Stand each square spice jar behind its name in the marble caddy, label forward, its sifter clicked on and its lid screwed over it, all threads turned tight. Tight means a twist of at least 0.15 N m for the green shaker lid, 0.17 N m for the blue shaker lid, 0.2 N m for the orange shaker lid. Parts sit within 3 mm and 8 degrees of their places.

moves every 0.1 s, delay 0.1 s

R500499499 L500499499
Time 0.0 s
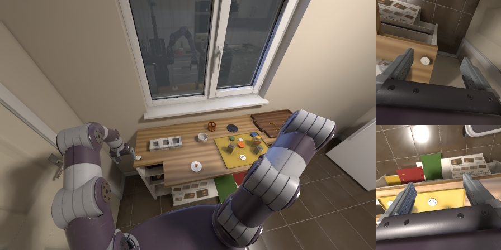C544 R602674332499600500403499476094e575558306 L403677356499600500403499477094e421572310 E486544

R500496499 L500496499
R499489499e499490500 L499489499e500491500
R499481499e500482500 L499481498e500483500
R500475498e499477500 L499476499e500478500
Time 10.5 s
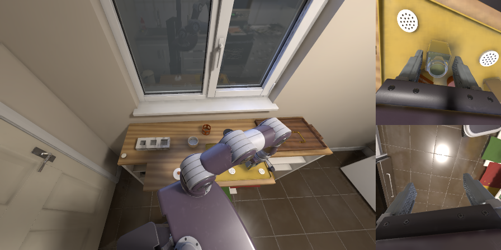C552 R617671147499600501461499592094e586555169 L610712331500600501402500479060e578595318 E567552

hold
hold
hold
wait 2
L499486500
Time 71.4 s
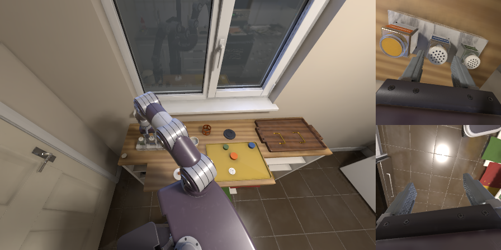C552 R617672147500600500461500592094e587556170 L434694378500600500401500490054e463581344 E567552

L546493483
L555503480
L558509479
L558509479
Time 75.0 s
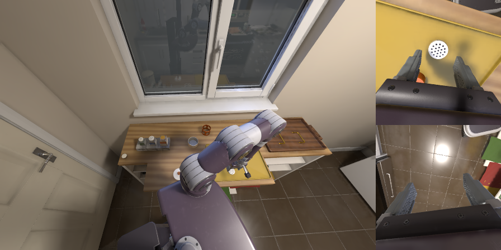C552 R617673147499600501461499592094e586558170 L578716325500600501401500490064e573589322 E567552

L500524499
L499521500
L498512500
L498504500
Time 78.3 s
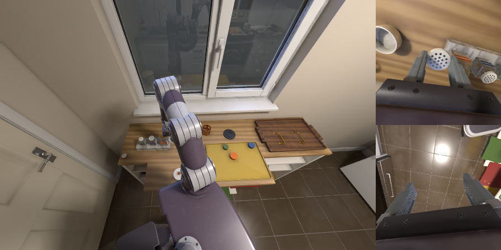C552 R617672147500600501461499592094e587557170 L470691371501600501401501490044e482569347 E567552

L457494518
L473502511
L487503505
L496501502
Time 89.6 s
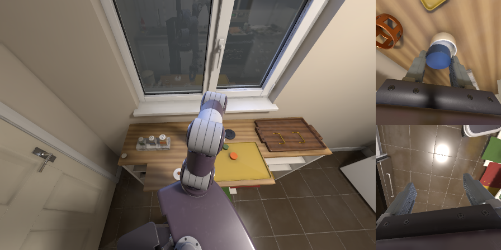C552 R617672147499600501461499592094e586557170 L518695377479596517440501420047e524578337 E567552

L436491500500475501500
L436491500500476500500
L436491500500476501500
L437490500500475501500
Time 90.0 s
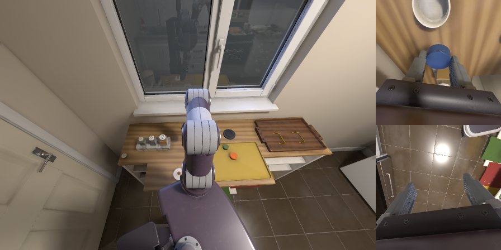C552 R617672147499600501461499592094e586557170 L492691377475597508472501404047e509576339 E567552

L437490500500475501500
L437490500500475501500
L437491500500476501500
L437491500500476501500
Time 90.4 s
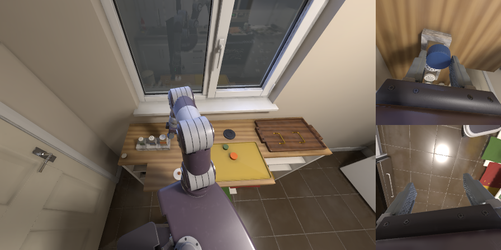C552 R617672147499600501461499592094e587557170 L466688377474597498508500400047e494576340 E567552

L438491499500475501500
L440491500500476501500
L444494500500478501500
L461504500501485501500
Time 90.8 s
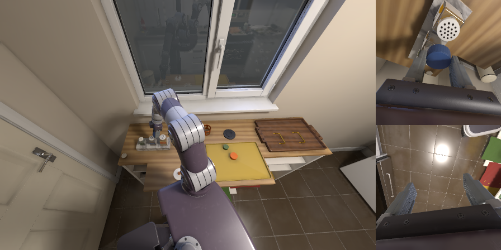C552 R617672147500600501461499592094e587557170 L441684377476597489541500409047e480579341 E567552

L480512500501492501500
L492510500
L498504500500499501500
hold
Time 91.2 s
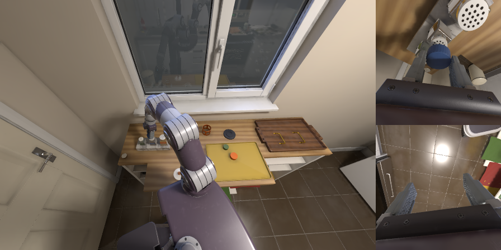C552 R617672147500600501461499592094e587557170 L433688377477596487551501414047e473585342 E567552

L501499499
L501500499
L500507500
L500514501500496500500
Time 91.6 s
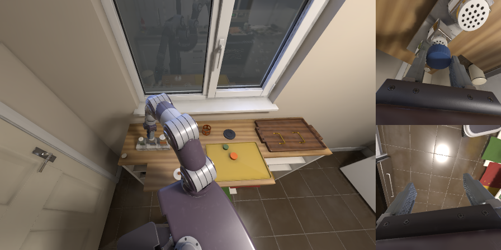C552 R617672147500600500461499592094e587557170 L433689377477596487551501414047e473586343 E567552

L501514501500484500500
L501510500501471500500
L500508500501461500500e490517509
Re500499499 L500508500500457499500e486513512
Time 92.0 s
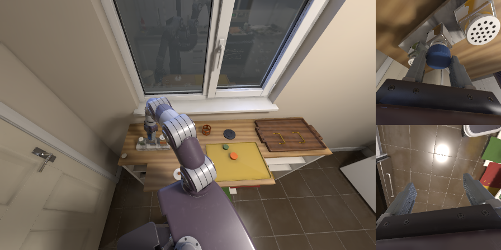C552 R617672147500600501461499592094e587557170 L433694378482596481574501433047e472592345 E567552

Re499500500 L500507500500464499500e486509511
L501506499501473500500e490507504
L501505499501486501500e497506502
L501505499e498506501
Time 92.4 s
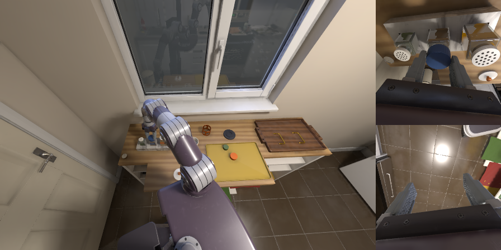C552 R617673147500600501461499592094e587558169 L433698378493597475597501475047e467598349 E567552

L501504499500500500500e499504501
hold
hold
hold
L501503499500500500512
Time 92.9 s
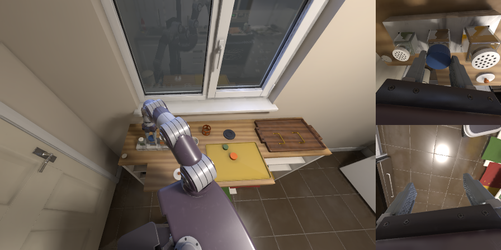C552 R617673147500600501461499592094e587558170 L432699378493597475597501477047e466599349 E567552

hold
hold
hold
L500500500504497499500
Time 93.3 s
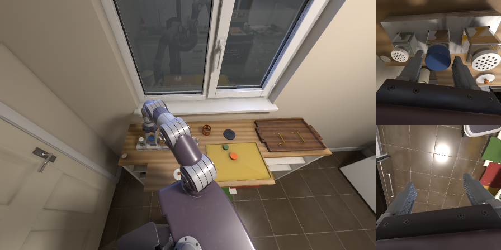C552 R617673147500600500461499592094e587558170 L433700378493597475597501477059e466599349 E567552

L500502500510490498500
L500504499516481498500
L500504499519470500500
L500503499515465501500
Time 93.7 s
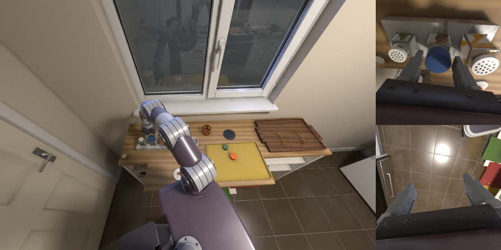C552 R617673147500600500461499592094e587558170 L433701378498599487600501491059e464596346 E567552

L500501500508466500500
L501500500502475500481
L501499500500487500500
L501499500
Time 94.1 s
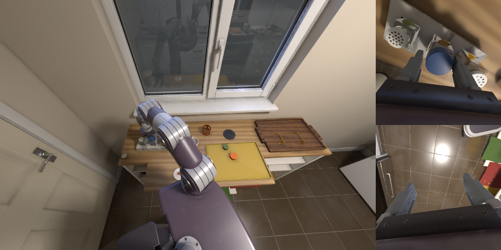C552 R617673147500600501461499592094e587558170 L433702378500600501593500537054e462593342 E567552

hold
L500499500500510500500
L501499500500526500492
L501499500500541500500
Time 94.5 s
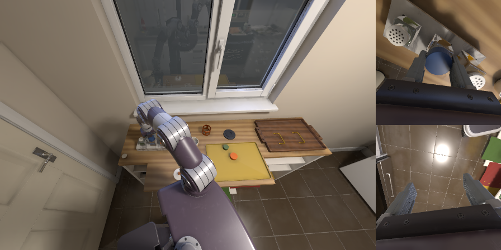C552 R617673147500600500461499592094e587558170 L433702378499600501594500535047e462593342 E567552

L501499500500551501500
L501499500500556500500
L501499499500558500500
L501499499500559500500
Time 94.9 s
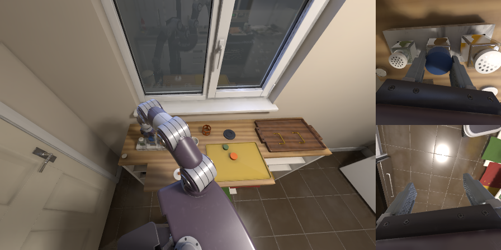C552 R617673147500600500461499592094e587558170 L433702378499600501594501467047e462593342 E567552

L501499499500558501500
L501499499500558501500
L501499499499558501500
L501500499499558501500
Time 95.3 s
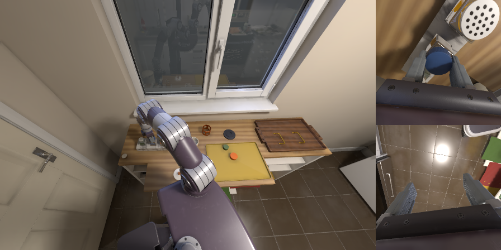C552 R617673147500600500461499592094e587558170 L433702378499600501537501407047e462593342 E567552

L501500499499558501500
L500500499500558501500
L500500499500558501500
L500500499500558501500
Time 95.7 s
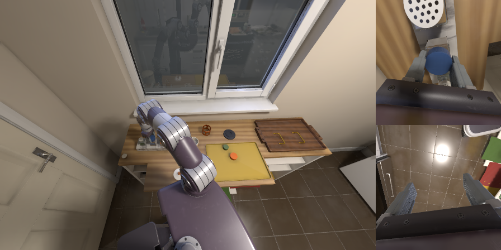C552 R617673147500600500461499592094e587558170 L433702378500600501454501411047e462593342 E567552

L501500499499558501500
L500500499500558501500
L500500499500558501500
L500500499500558501500
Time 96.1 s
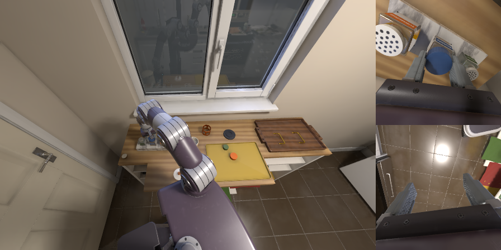C552 R617673147500600500461499592094e587558170 L433702378500600501403500476047e462593342 E567552

L501500500500558502500
L501500500500558502500
L500500500500558501500
L500500500500559501500
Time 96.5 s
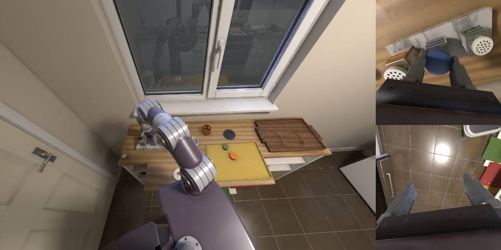C552 R617673147500600500461499592094e587558170 L433703378500600501418499557047e462594342 E567552

L500500500500559501500
L500500500500558501500
L500500500500558501500
L500500500501553501500
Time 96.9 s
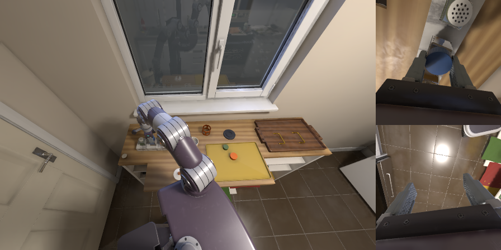C552 R617673147500600500461499592094e587558170 L433703378500600500490500599047e462594343 E567552

L500500500501545500500
L500500500500530500500
L500500500500514500500
hold
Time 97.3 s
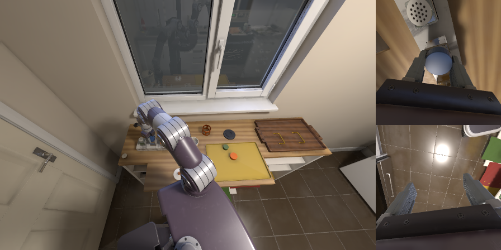C552 R617673147500600501461499592094e587558170 L433703378500600500552500585047e462594343 E567552

hold
L500499500501500500512
hold
L501500500500497500500
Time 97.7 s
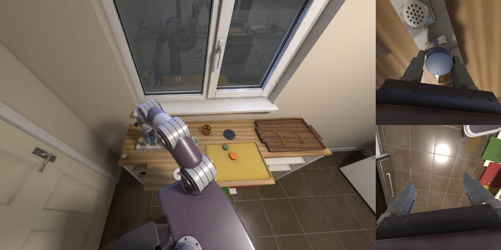C552 R617673147500600500461499592094e587558170 L433703378500600501555500584059e462594342 E567552

L501500499500484500500
L501499500500469500500
L501499500500456500500
L501499500500449499500
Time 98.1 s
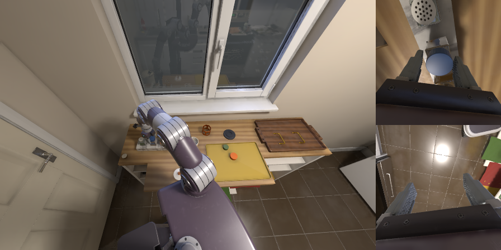C552 R617673147500600500461499592094e587558170 L433703378500600501534499594059e462594342 E567552

L501499499500446499500
L500499499500445499500
L500499500500445500500
L500499500500445500500
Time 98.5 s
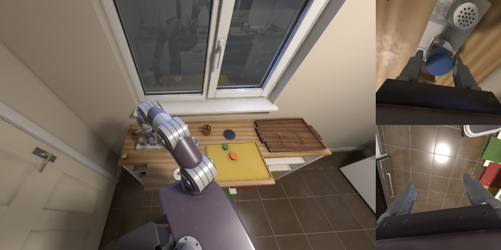C552 R617673147500600500461499592094e587558170 L433703378500600501450499586059e462594342 E567552

L501499500500445499500
L501500500500445499500
L501500499500445499500
L501499499500446499500
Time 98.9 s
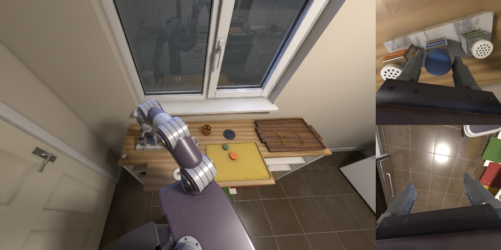C552 R617673147500600500461499592094e587558170 L433703378500600501405499532059e462594343 E567552

L500499500500445499500
L500499500500445500500
L501499500500445500500
L501499500501445499500
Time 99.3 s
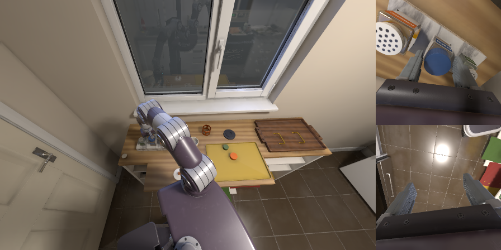C552 R617673147500600500461499592094e587558170 L433703378499600500411500454059e462594343 E567552

L501499500501445499500
L500499499500445499500
L500499499500445499500
L501500500500446499500
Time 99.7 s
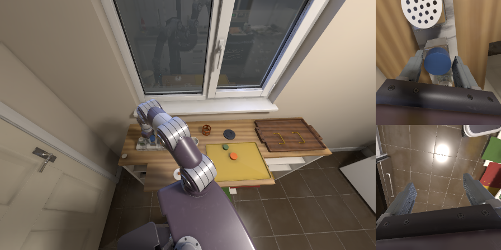C552 R617673147500600500461499592094e587558170 L433703378500600501472501404059e462593343 E567552

L501500500500454500500
L501499500500465500481
L501499499500480500500
L500499499500493500500
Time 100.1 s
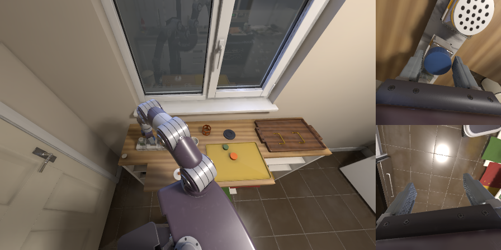C552 R617673147500600500461499592094e587558170 L433703378500600501538501408055e462594343 E567552

hold
L501499500500503500500
L501499500500516500493
L500500500500531501500
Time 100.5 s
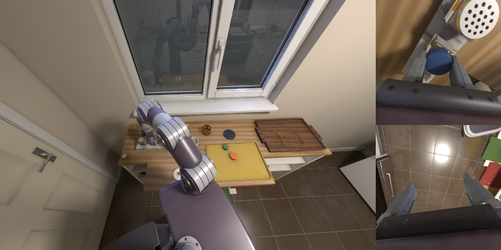C552 R617673147500600500461499592094e587558170 L433703378500600500543501410047e462594343 E567552

L500500500500544501500
L501500499500551501500
L500500499500554501500
L500500499500555501500
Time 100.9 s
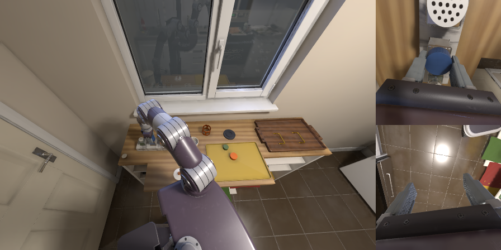C552 R617673147500600500461499592094e587558170 L433703378499600501485501401047e462594343 E567552

L500500499500555501500
L501500499500555501500
L501500500499555501500
L500500500499555501500
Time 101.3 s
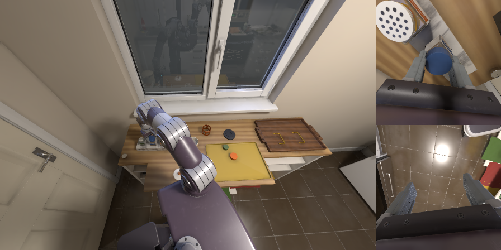C552 R617673147500600500461499592094e587558170 L433703378500600501418501442047e462593342 E567552

L500500499500555501500
L500500499500556501500
L500500499500555501500
L500500499500555501500
